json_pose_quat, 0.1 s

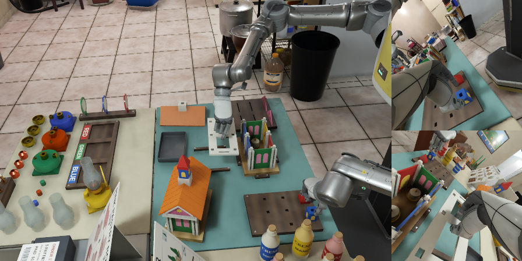R 718 -13 129, 15 0 -99, 4 100 0, 6, tips 16 36 134, 16 69 135, 7 48 69, -11 45 61. L 459 322 77, 0 0 -100, 0 100 0, 22, tips 14 -24 134, 16 -77 135, 7 -47 80, -11 -44 71. Base. Camera 843 1014 1008, -2 -77 -64, -100 6 -5
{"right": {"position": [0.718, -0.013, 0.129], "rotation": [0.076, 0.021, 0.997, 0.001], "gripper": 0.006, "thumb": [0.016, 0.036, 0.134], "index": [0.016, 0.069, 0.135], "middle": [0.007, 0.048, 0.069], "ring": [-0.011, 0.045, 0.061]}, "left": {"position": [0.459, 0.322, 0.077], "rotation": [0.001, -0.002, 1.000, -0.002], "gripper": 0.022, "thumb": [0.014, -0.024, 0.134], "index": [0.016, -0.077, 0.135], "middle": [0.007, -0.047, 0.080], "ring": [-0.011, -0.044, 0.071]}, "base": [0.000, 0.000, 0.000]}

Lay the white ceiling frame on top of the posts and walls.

{"right": {"position": [0.703, -0.013, 0.169], "rotation": [0.067, 0.016, 0.998, -0.003], "gripper": 0.000, "thumb": [0.017, 0.052, 0.128], "index": [0.019, 0.053, 0.130], "middle": [0.007, 0.048, 0.068], "ring": [-0.012, 0.047, 0.060]}, "left": {"position": [0.460, 0.322, 0.078], "thumb": [0.015, -0.024, 0.135], "index": [0.017, -0.077, 0.135]}}
